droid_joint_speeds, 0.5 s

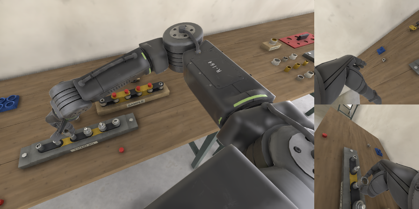R joints 91 19 -101 107 55 -57 61, 479 75 82, 1 0 -100, 76 64 1, 12, tips 13 23 104, 13 56 105, 5 37 55, -9 35 48, -18 34 44. L joints 145 81 -119 107 89 -78 26, 476 402 302, 0 0 -100, -100 0 0, 81, tips 13 10 103, 18 -89 104, 3 -90 105, -11 -90 102, -24 -88 86. Torso joints 676. Base. Head -33 51. Camera 117 -39 520, 52 -34 -78, -54 -84 0

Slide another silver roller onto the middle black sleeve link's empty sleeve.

[-0.09, -0.01, -0.04, -0.04, -0.12, 0.04, 0.03, 1.00, 0.000, 0.000, 0.000, 0.000, 0.000, 0.000, 0.000, 0.000, 0.000, 0.000, 0.000, 0.000, 0.000, 0.000, 0.000, 0.00, 0.00, 0.00, 0.00, 0.00, 0.00, 0.00, 0.00, 0.000, 0.000, 0.000, 0.000, 0.000, 0.000, 0.000, 0.000, 0.000, 0.000, 0.000, 0.000, 0.000, 0.000, 0.000, 0.000, 0.000, 0.000, 0.000, 0.00, 0.00]
